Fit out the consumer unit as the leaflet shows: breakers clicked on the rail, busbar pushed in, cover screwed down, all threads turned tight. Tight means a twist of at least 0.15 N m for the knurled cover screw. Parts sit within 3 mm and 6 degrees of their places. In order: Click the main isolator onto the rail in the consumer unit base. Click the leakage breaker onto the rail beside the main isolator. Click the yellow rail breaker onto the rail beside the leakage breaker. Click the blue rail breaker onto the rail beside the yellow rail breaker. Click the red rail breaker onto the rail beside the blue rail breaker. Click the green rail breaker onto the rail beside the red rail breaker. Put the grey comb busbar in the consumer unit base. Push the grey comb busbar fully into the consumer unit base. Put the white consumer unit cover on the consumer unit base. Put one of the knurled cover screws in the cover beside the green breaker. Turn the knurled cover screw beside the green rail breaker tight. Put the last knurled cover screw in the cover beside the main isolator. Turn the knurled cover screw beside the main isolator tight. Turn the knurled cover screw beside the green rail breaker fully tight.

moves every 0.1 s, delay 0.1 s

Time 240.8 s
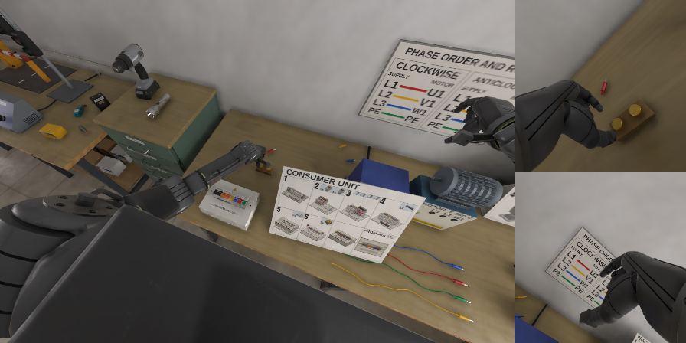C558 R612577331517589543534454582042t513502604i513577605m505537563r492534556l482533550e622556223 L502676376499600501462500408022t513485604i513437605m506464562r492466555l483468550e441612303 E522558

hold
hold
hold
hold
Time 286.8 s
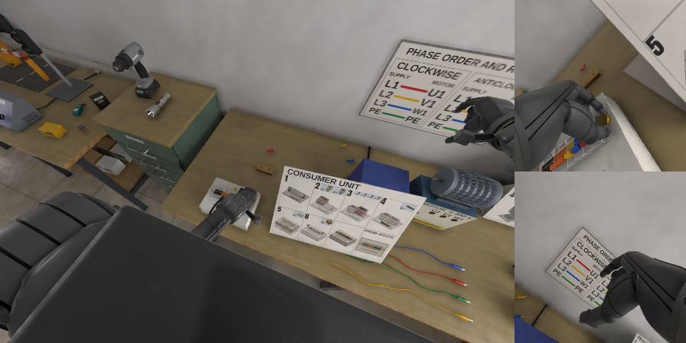C558 R613577331518589543534454582042t513502604i513577605m505537563r492534556l482533550e625556222 L493673323500600500461500408006t510474604i517449606m506462558r492465552l482466547e430622248 E522558

Lt502484497i500516495
Lt503484497i499516495
L499500500t497498500i502501500
Lt496501500i504498500
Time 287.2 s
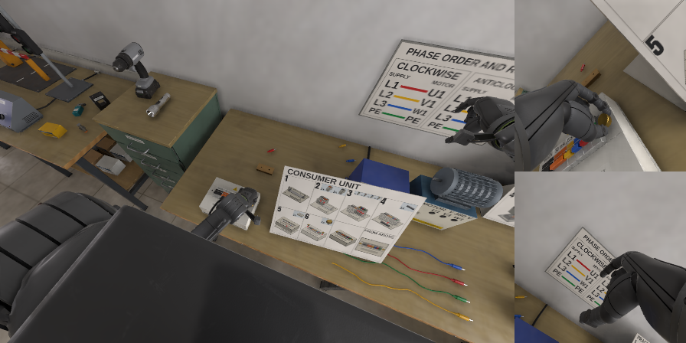C558 R613577331518589543534454582042t513502604i513577605m505537563r492534556l482533550e625556222 L493673323500600500461500408002t505472604i523452606m506462558r492465552l482466547e430622248 E522558

Lt496502500i503497500
Lt500504500i500496500
Lt506506500i494494500
Lt511506500i488494500
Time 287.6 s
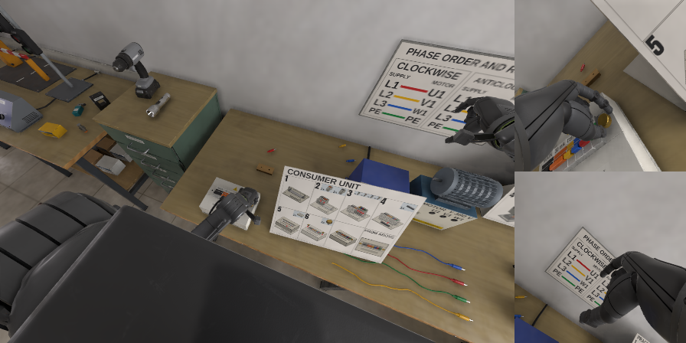C558 R613577331518589543534454582042t513502604i513577605m505537563r492534556l482533550e625556222 L493673323500600500461500408005t502473604i526450606m506462558r492465552l482466547e430622248 E522558

Lt512504500i488496500
Lt508498499i493502499
Lt504491498i499510498
Lt501485496i502516496
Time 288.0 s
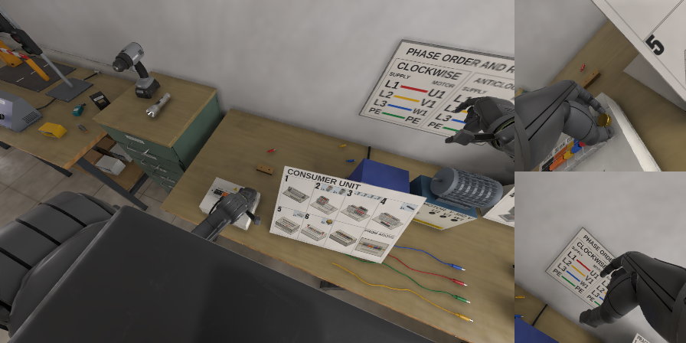C558 R613577331518589543534454582042t513502604i513577605m505537563r492534556l482533550e625556222 L493673323500600500461500408012t514478604i513445606m506462558r492465552l482466547e430622248 E522558

Lt497486497i502516496
hold
Lt497487496i503515495
Lt498486496
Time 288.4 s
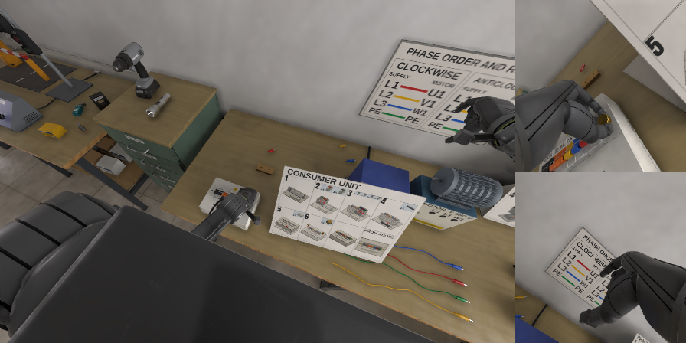C558 R613577331518589543534454582042t513502604i513577605m505537563r492534556l482533550e625556222 L493673323500600501461500408007t513475604i513448606m506462558r492465552l482466547e430622248 E522558

Li504516494
Lt498485496
Lt499484496i502516494
Lt500483496i500516495
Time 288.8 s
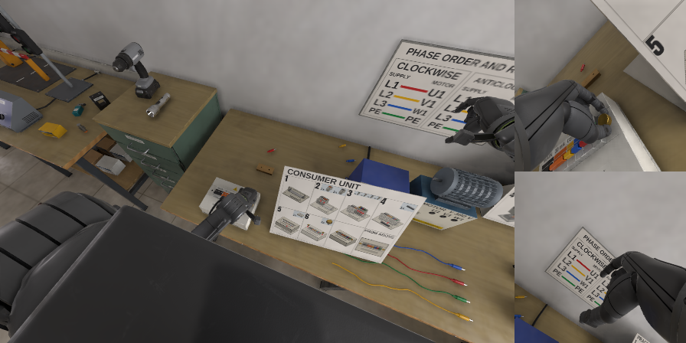C558 R613577331518589543534454582042t513502604i513577605m505537563r492534556l482533550e625556222 L493673323500600500461500408006t510474604i518449606m506462558r492465552l482466547e430622248 E522558

hold
Lt496497500i502502500
Lt495500500i503500500
Lt495501500i504498500
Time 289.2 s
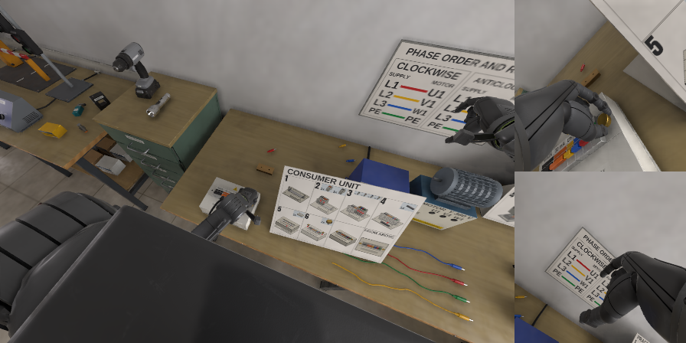C558 R613577331518589543534454582042t513502604i513577605m505537563r492534556l482533550e625556223 L493673323500600500461500408004t503473605i524452606m506462558r492465552l482466547e430622249 E522558

Lt498502499i502497499
Lt504505500i497494500
Lt509506500i490494500
Lt512505500i487495500
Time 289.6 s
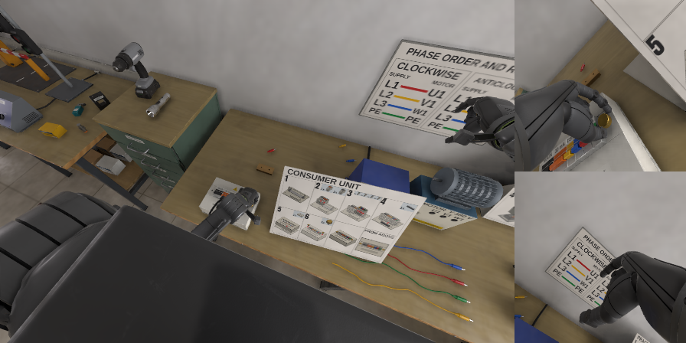C558 R613577331518589543534454582042t513502604i513577605m505537563r492534556l482533550e625556222 L493673323500600500461500408008t504476604i524447606m506462558r492465552l482466547e430622248 E522558

Lt510501499i491500499
Lt505494498i496507498
Lt502487497i501514497
Lt500484496i502516496
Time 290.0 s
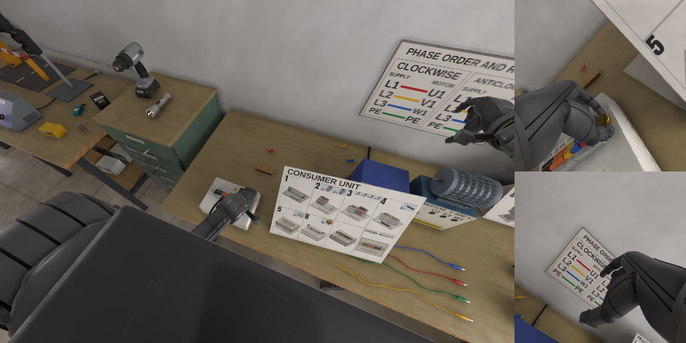C558 R613577331518589543534454582042t513502604i513577605m505537563r492534556l482533550e625556222 L493673323500600500461500408009t515476603i513447605m506462558r492465552l482466547e430622248 E522558

Lt497487497
Li503515496
Lt497486496i503515495
Li504516495
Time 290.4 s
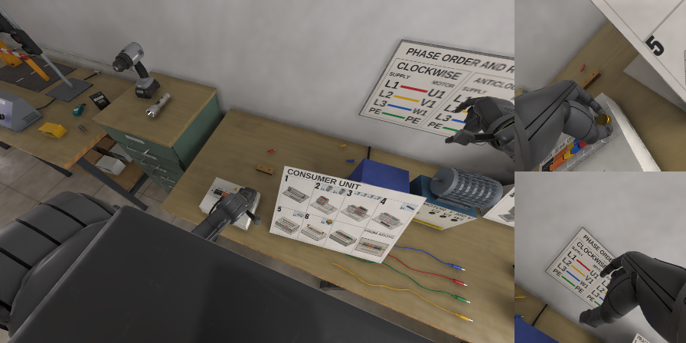C558 R613577331518589543534454582042t513502604i513577605m505537563r492534556l482533550e625556222 L493673323500600501461500408007t513475604i513448606m506462558r492465552l482466547e430622248 E522558

Lt498485496
Lt499484496i503516494
Lt500483497i501516495
hold
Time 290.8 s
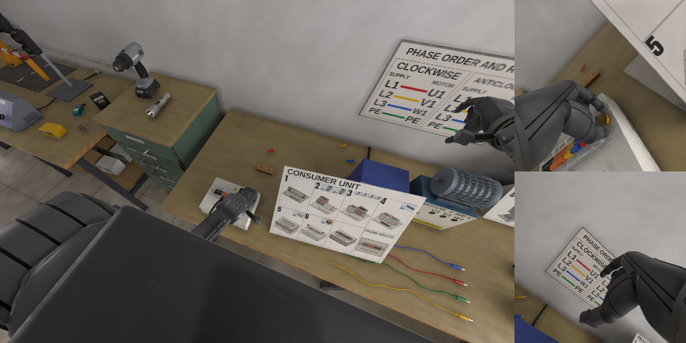C558 R613577331518589543534454582042t513502604i513577605m505537563r492534556l482533550e625556222 L493673323500600500461500408005t507474604i520450606m506462558r492465552l482466547e430622249 E522558

Li497515495
Lt497499500i502500500
Lt496502500i504498500
Lt497503500i503496500
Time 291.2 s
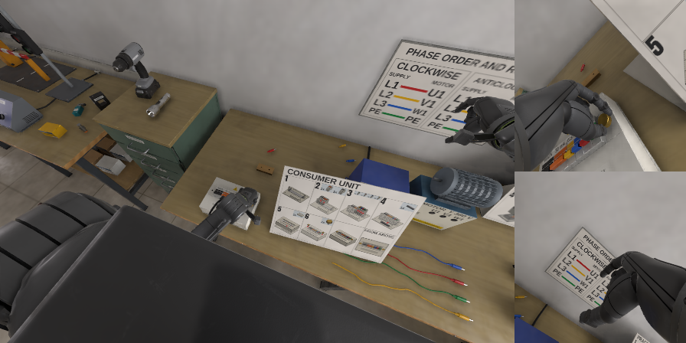C558 R613577331518589543534454582042t513502604i513577605m505537563r492534556l482533550e625556223 L493673323500600500461500408002t503472604i524453606m506462558r492465552l482466547e430622249 E522558

Lt502504500i499495500
Lt507506500i492493500
Lt512506500i488494500
Lt511503500i489498500
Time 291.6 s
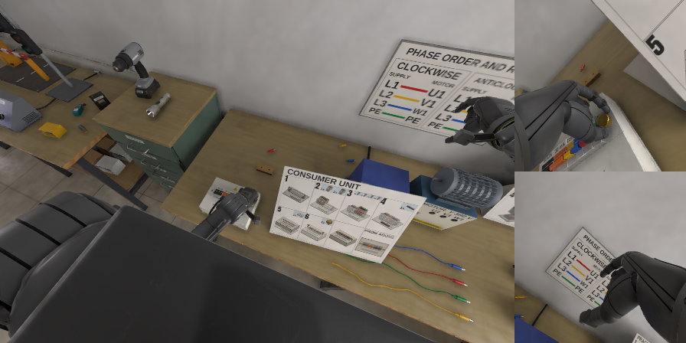C558 R613577331518589543534454582042t513502604i513577605m505537563r492534556l482533550e625556222 L493673323500600500461500408010t506477604i521446606m506462558r492465552l482466547e430622248 E522558

Lt507497499i494504499
Lt503489497i500512497
Lt501485496i502516496
Lt497487497i502516496
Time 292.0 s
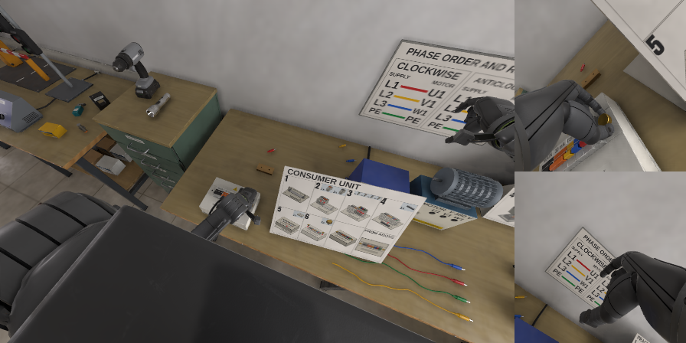C558 R613577331518589543534454582042t513502604i513577605m505537563r492534556l482533550e625556222 L493673323500600500461500408007t515475604i513447606m506462558r492465552l482466547e430622248 E522558

Li502515496
Lt497487496i503515495
Lt498486496i504516494
Lt498485496
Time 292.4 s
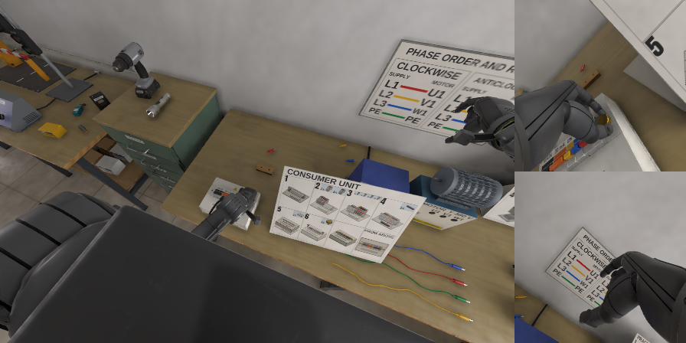C558 R613577331518589543534454582042t513502604i513577605m505537563r492534556l482533550e625556222 L493673323500600501461500408007t513475604i514448606m506462558r492465552l482466547e430622248 E522558

Lt498484496i503516494
hold
Lt500483496i500516495
Li498516495
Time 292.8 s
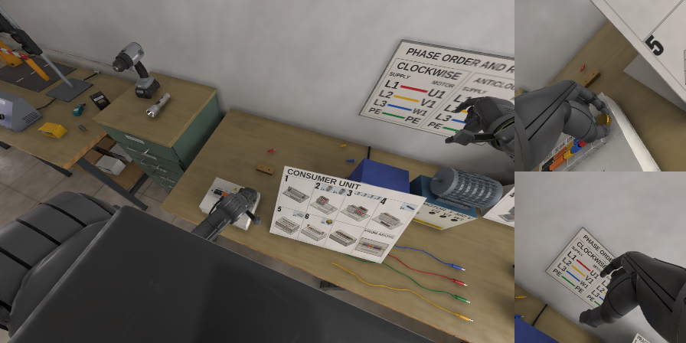C558 R613577331518589543534454582042t513502604i513577605m505537563r492534556l482533550e625556222 L493673323500600500461500408005t508473604i520450606m506462558r492465552l482466547e430622248 E522558

Lt497498500i503502500
Lt496501500i504499500
Lt496501500i504498500
Lt499503500i501496500
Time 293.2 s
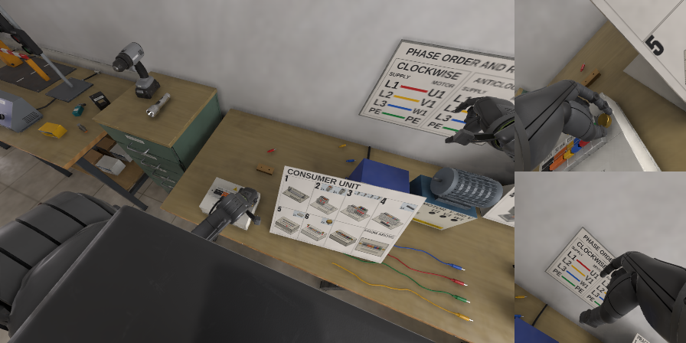C558 R613577331518589543534454582042t513502604i513577605m505537563r492534556l482533550e625556222 L493673323500600500461500408004t502473604i525451606m506462558r492465552l482466547e430622249 E522558

Lt505505500i495494500
Lt510506500i489494500
Lt512505500i488496500
Lt509500499i492501499
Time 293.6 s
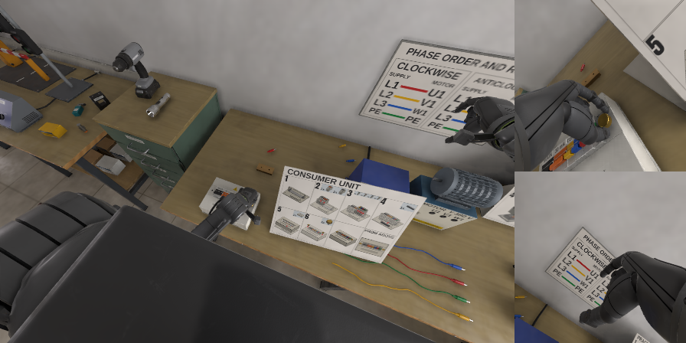C558 R613577331518589543534454582042t513502604i513577605m505537563r492534556l482533550e625556222 L493673323500600500461500408013t511479604i516445606m506462558r492465552l482466547e430622248 E522558

Lt504492498i497508498
Lt501485497i501515497
Lt500485497i502516496
Lt497487497
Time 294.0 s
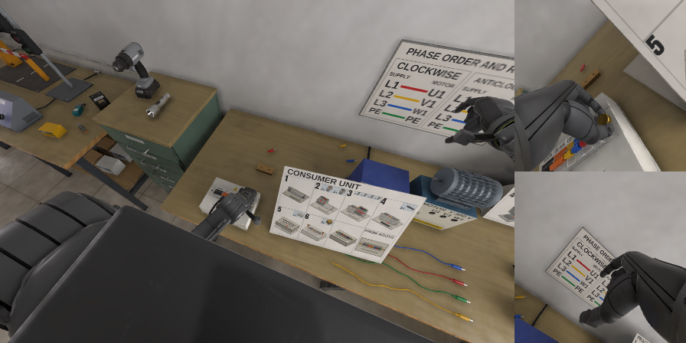C558 R613577331518589543534454582042t513502604i513577605m505537563r492534556l482533550e625556222 L493673323500600500461500408007t515475604i513448606m506462558r492465552l482466547e430622248 E522558

Lt497487496i503515495
Lt497486496
Li504516494
Lt498485496
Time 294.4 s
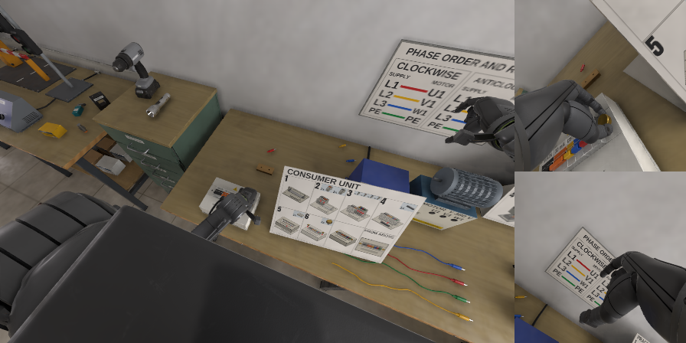C558 R613577331518589543534454582042t513502604i513577605m505537563r492534556l482533550e625556222 L493673323500600501461500408007t512474604i515448606m506462558r492465552l482466547e430622249 E522558

Lt499484496i503516495
Lt500483496i501516495
hold
Li498515494
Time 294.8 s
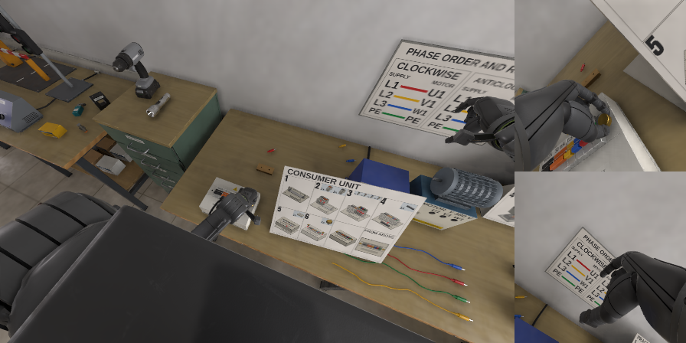C558 R613577331518589543534454582042t513502604i513577605m505537563r492534556l482533550e625556222 L493673323500600500461500408004t507473604i521451606m506462558r492465552l482466547e430622249 E522558

Lt496499500i504501500
Lt494501500i504498500
Lt497503500i502496500
Lt502505500i497494500
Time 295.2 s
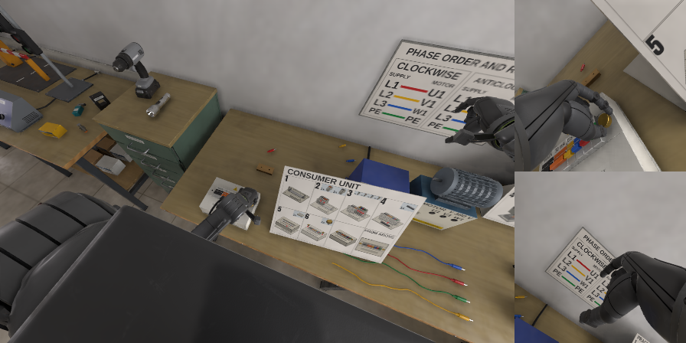C558 R613577331518589543534454582042t513502604i513577605m505537563r492534556l482533550e625556222 L493673323500600500461500408003t502473604i526451606m506462558r492465552l482466547e430622249 E522558

Lt508506500i491493500
Lt512506500i488495500
L499500499t511502499i491499499
Lt506495499i495505499
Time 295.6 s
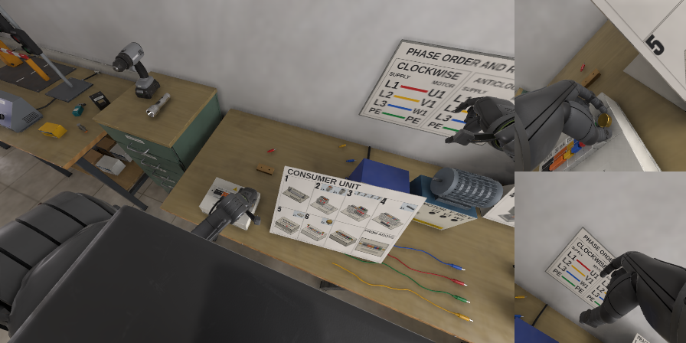C558 R613577331518589543534454582042t513502604i513577605m505537563r492534556l482533550e625556222 L493673323500600500461500408013t511479604i516444606m506462558r492465552l482466547e430622248 E522558

Lt502488497i500512497
Lt501484496i502516496
Lt497487497i502516496
Li502515496
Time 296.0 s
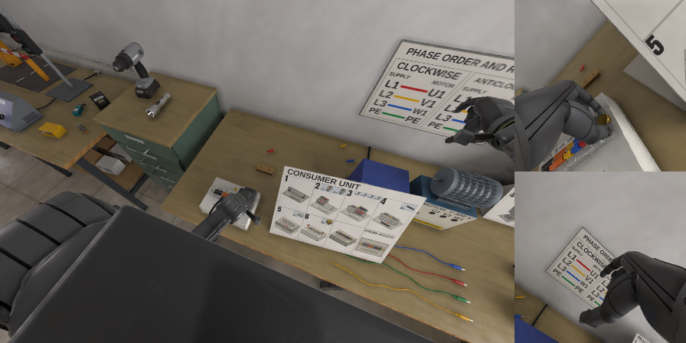C558 R613577331518589543534454582042t513502604i513577605m505537563r492534556l482533550e625556222 L493673323500600500461500408007t515475604i513448606m506462558r492465552l482466547e430622248 E522558

Lt497487496i503515495
Lt498486496i504516495
Lt498485496
Lt498484496
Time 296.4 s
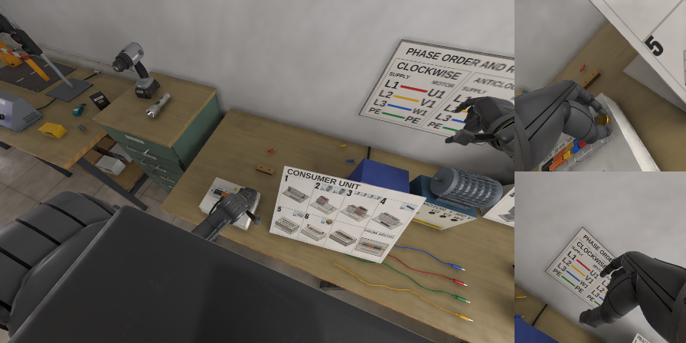C558 R613577331518589543534454582042t513502604i513577605m505537563r492534556l482533550e625556222 L493673323500600501461500408007t511475604i516448606m506462558r492465552l482466547e430622248 E522558

Li501516494
Lt500483496
Li499516494
Lt496498500i503502500
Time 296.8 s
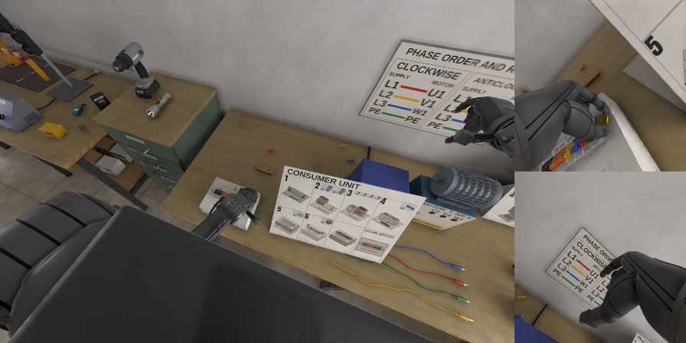C558 R613577331518589543534454582042t513502604i513577605m505537563r492534556l482533550e625556223 L493673323500600500461500408003t506473604i521451606m506462558r492465552l482466547e430622249 E522558

Lt495501500i505499500
Lt496502500i505498500
Lt500503500i500496500
Lt506506500i494494500
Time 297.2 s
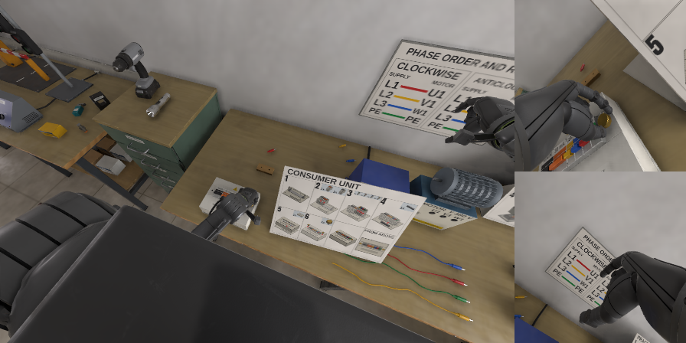C558 R613577331518589543534454582042t513502604i513577605m505537563r492534556l482533550e625556222 L493673323500600500461500408005t502474604i526450606m506462558r492465552l482466547e430622248 E522558

Lt511506500i488494500
Lt512504500i488496500
Lt508498499i493502499
Lt504491498i499510498
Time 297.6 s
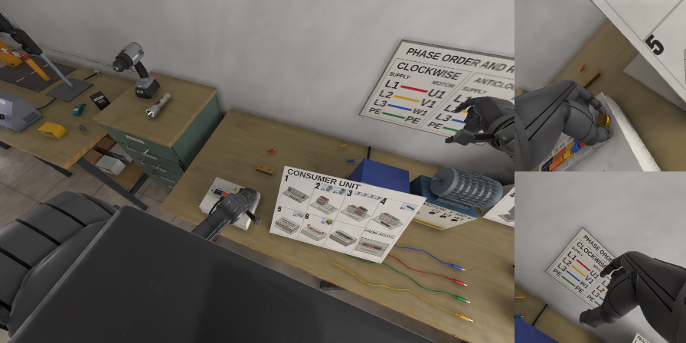C558 R613577331518589543534454582042t513502604i513577605m505537563r492534556l482533550e625556222 L493673323500600500461500408013t513479604i514444606m506462558r492465552l482466547e430622248 E522558

Lt501485496i502516496
Lt497486497i502516496
hold
Lt497487496i503515495
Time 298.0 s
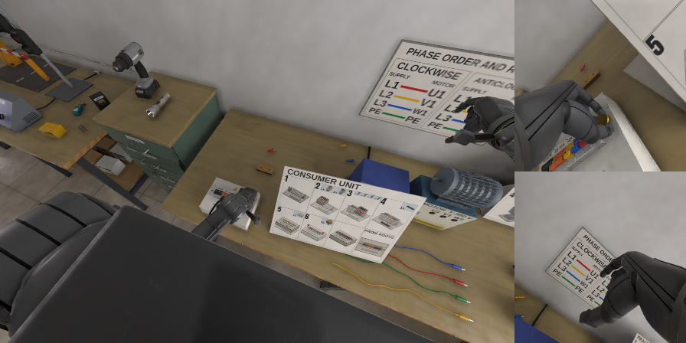C558 R613577331518589543534454582042t513502604i513577605m505537563r492534556l482533550e625556222 L493673323500600500461500408007t514475604i513448606m506462558r492465552l482466547e430622248 E522558

Lt498486496
Lt498486496i504516495
Lt498485496
Lt499484496i503516495
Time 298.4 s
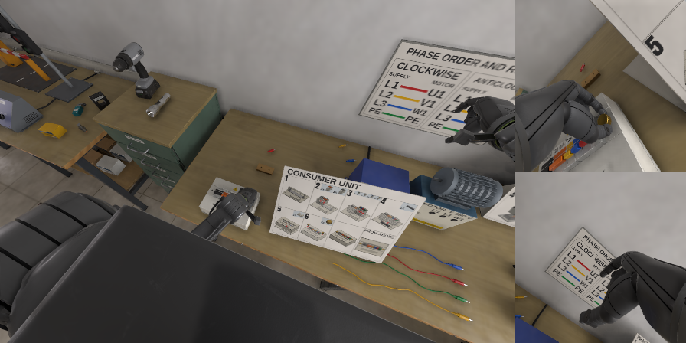C558 R613577331518589543534454582042t513502604i513577605m505537563r492534556l482533550e625556222 L493673323500600500461500408006t511474604i516448606m506462558r492465552l482466547e430622248 E522558

Li501516494
Lt502483496
Lt497497500i502502500
Lt496500500i503499500
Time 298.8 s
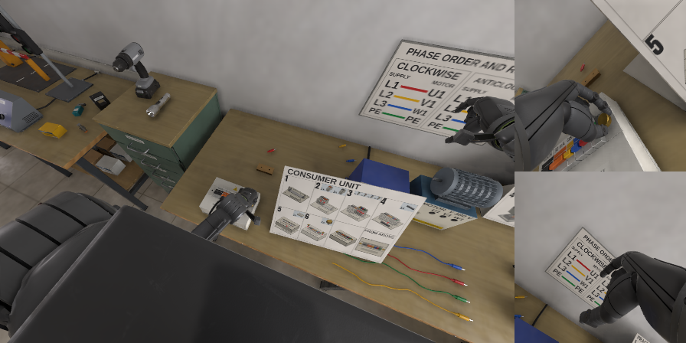C558 R613577331518589543534454582042t513502604i513577605m505537563r492534556l482533550e625556222 L493673323500600500461500408002t504472604i524452606m506462558r492465552l482466547e430622248 E522558

Lt495502500i503498500
Lt498503500i501496500
Lt504505500i496494500
Lt509506500i490494500
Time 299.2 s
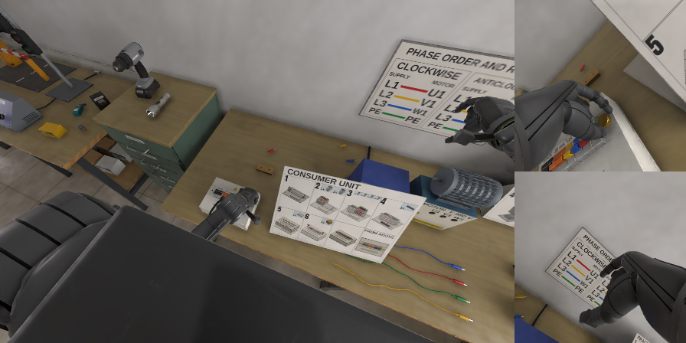C558 R613577331518589543534454582042t513502604i513577605m505537563r492534556l482533550e625556222 L493673323500600500461500408005t502474604i526449606m506462558r492465552l482466547e430622248 E522558

Lt513505500i488495500
Lt510501499i491500499
Lt505494499i496507499
Lt502487497i501514497
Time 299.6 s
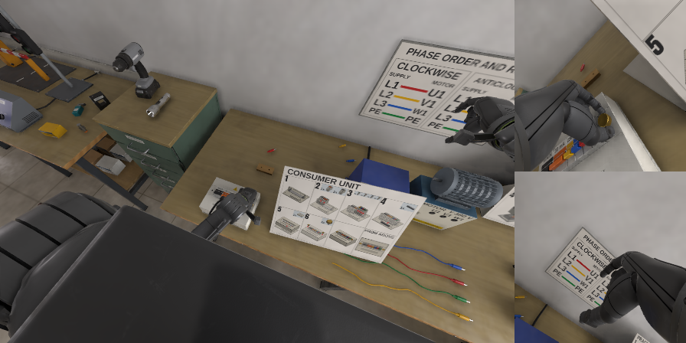C558 R613577331518589543534454582042t513502604i513577605m505537563r492534556l482533550e625556222 L493673323500600500461500408012t514478604i513445605m506462558r492465552l482466547e430622248 E522558

Lt500484496i502516496
Lt497487497i503516496
Lt497487496i503515495
Lt497487496
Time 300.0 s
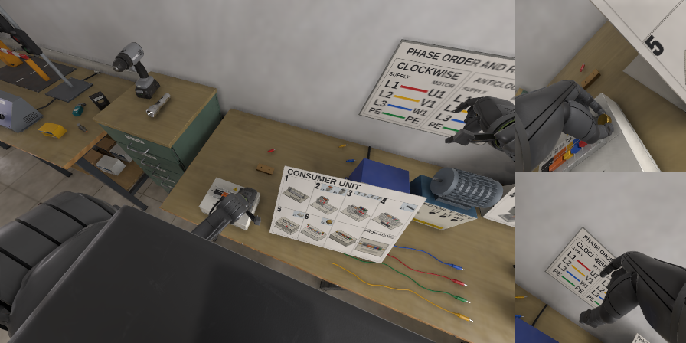C558 R613577331518589543534454582042t513502604i513577605m505537563r492534556l482533550e625556222 L493673323500600501461500408007t514475604i513448606m506462558r492465552l482466547e430622248 E522558

Lt498486496i503516494
Lt498485496
Lt498484496
Li501516494
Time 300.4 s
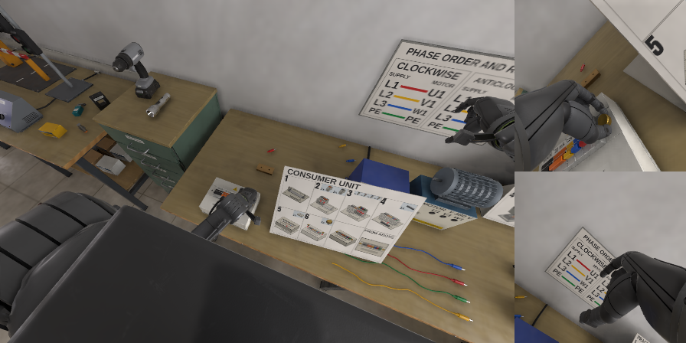C558 R613577331518589543534454582042t513502604i513577605m505537563r492534556l482533550e625556222 L493673323500600500461500408006t510474604i518449606m506462558r492465552l482466547e430622248 E522558

Lt501483496i500516495
Li499516495
Lt496499500i503501500
Lt495501500i504498500
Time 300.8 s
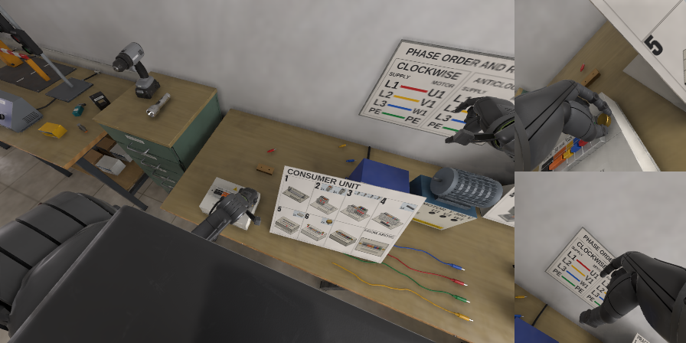C558 R613577331518589543534454582042t513502604i513577605m505537563r492534556l482533550e625556223 L493673323500600500461500408001t505472604i523453606m506462558r492465552l482466547e430622249 E522558

Lt496502500i503496500
Lt501504500i499494500
Lt507506500i492493500
Lt512506500i488494500
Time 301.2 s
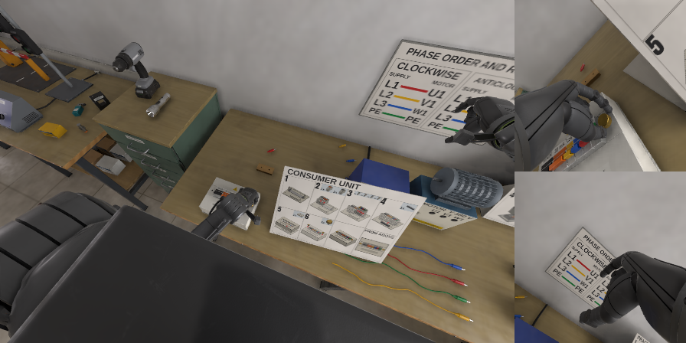C558 R613577331518589543534454582042t513502604i513577605m505537563r492534556l482533550e625556222 L493673323500600500461500408007t503475604i525448606m506462558r492465552l482466547e430622248 E522558

Lt511503500i489498500
Lt507497499i494504499
Lt503489498i499511498
Lt501484496i502516496
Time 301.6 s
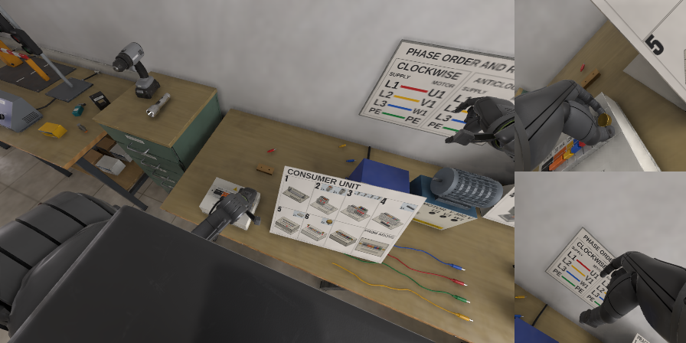C558 R613577331518589543534454582042t513502604i513577605m505537563r492534556l482533550e625556222 L493673323500600500461500408010t515477604i513446605m506462558r492465552l482466547e430622248 E522558

Lt497487497i502516496
Lt497487496i503515495
Li503515495
Lt498486496i504516495
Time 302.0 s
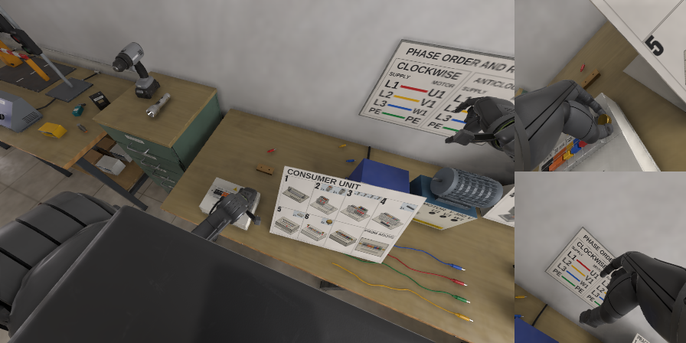C558 R613577331518589543534454582042t513502604i513577605m505537563r492534556l482533550e625556222 L493673323500600501461500408007t513475604i513448606m506462558r492465552l482466547e430622248 E522558

Lt498485496
hold
Lt500484496i501516494
Lt501484496
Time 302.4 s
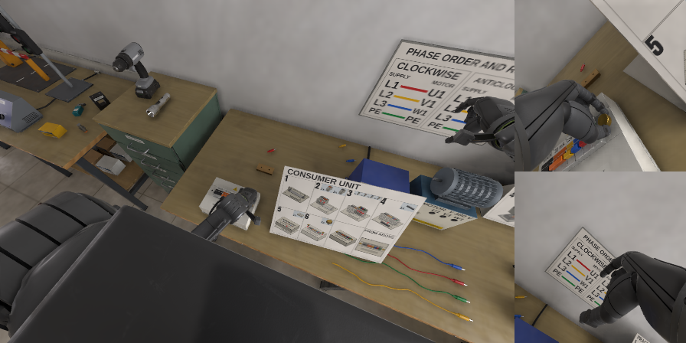C558 R613577331518589543534454582042t513502604i513577605m505537563r492534556l482533550e625556222 L493673323500600501461500408005t508474604i519450606m506462558r492465552l482466547e430622248 E522558

Lt502484497i499516495
L499500500t497498500i502501500
Lt496501500i503498500
Lt496502500i503497500
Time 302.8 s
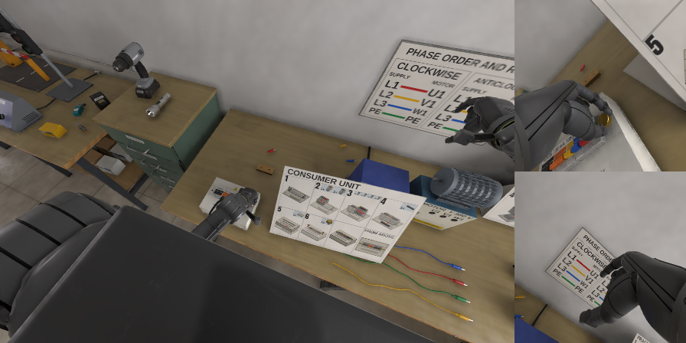C558 R613577331518589543534454582042t513502604i513577605m505537563r492534556l482533550e625556223 L493673323500600500461500408003t503473604i525452606m506462558r492465552l482466547e430622249 E522558

Lt499503500i500496500
Lt505505500i495494500
Lt510506500i489494500
Lt512505500i488495500
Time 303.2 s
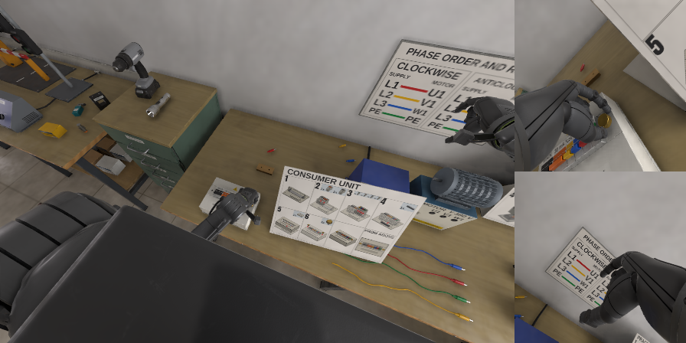C558 R613577331518589543534454582042t513502604i513577605m505537563r492534556l482533550e625556222 L493673323500600500461500408008t504476604i523447606m506462558r492465552l482466547e430622248 E522558

Lt509500499i492501499
Lt505492498i498508498
Lt501486497i501515497
Lt500485496i502516496
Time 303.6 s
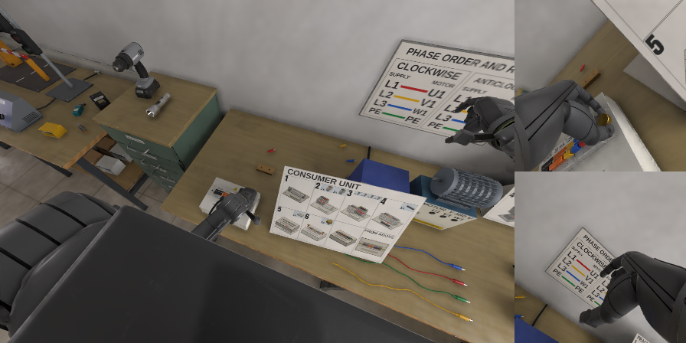C558 R613577331518589543534454582042t513502604i513577605m505537563r492534556l482533550e625556222 L493673323500600500461500408008t515475603i513447605m506462558r492465552l482466547e430622248 E522558

Lt497487497
Li503515495
Lt497486496
Li504516495
Lt498485496
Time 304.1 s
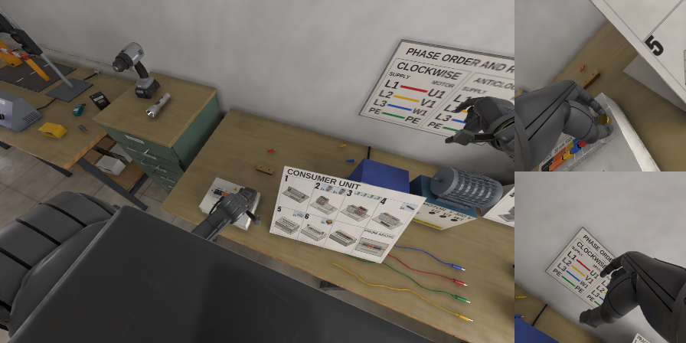C558 R613577331518589543534454582042t513502604i513577605m505537563r492534556l482533550e625556222 L493673323500600501461500408007t513474604i514448606m506462558r492465552l482466547e430622248 E522558

Lt498484496
Li501516494
Lt501483496
Li498516495
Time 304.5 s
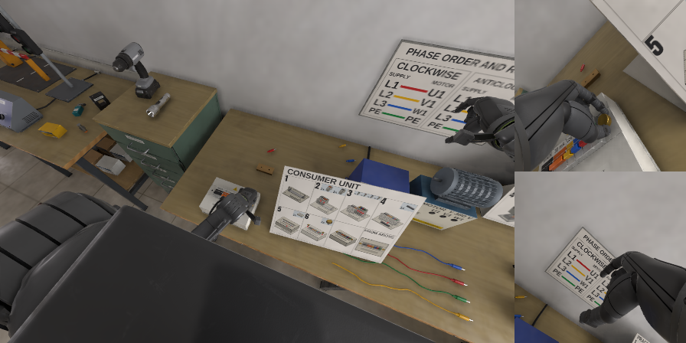C558 R613577331518589543534454582042t513502604i513577605m505537563r492534556l482533550e625556222 L493673323500600500461500408005t508474604i519450606m506462558r492465552l482466547e430622249 E522558

Lt496499500i503500500
Lt495502500i505498500
Li504497500
Lt502504500i498495500
